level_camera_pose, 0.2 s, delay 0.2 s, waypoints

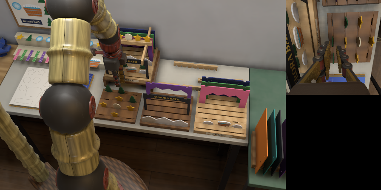R -164 1069 859, 1 100 3, -19 3 -98, 13. Base. Camera 1172, -5 81 59, 100 6 0
R459767465501600503481503402013 B500500500

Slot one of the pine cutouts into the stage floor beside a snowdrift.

R459769465501600503481503402013 B501500500
